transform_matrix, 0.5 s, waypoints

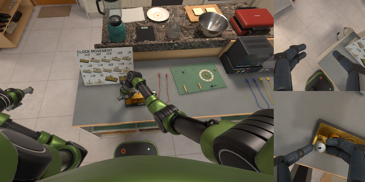R 503 42 69, 2 0 -100, 50 -87 1, 28, tips 0 -23 129, 12 22 130, -12 22 130. L 389 536 395, 39 38 -84, 70 -71 0, 67, tips 0 43 145, 12 -41 147, -12 -41 147. Base. Camera 96 -3 983, 44 -3 -90, -7 -100 0
right matrix: 0.865 0.502 0.018 0.503 0.502 -0.865 0.002 0.042 0.016 0.007 -1.000 0.069; gripper: 0.028; thumb: 0.000 -0.023 0.129; index: 0.012 0.022 0.130; middle: -0.012 0.022 0.130
left matrix: 0.595 0.704 0.388 0.389 0.591 -0.711 0.381 0.536 0.544 0.002 -0.839 0.395; gripper: 0.067; thumb: 0.000 0.043 0.145; index: 0.012 -0.041 0.147; middle: -0.012 -0.041 0.147
base: 0.000 0.000 0.000

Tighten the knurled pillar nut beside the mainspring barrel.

right matrix: -0.095 0.995 0.009 0.502 0.995 0.095 0.007 0.041 0.006 0.010 -1.000 0.070; gripper: 0.029; index: 0.012 0.023 0.130
left matrix: 0.596 0.704 0.388 0.388 0.591 -0.711 0.382 0.536 0.544 0.001 -0.839 0.395; gripper: 0.066; thumb: 0.000 0.042 0.145; index: 0.012 -0.041 0.146; middle: -0.012 -0.041 0.146
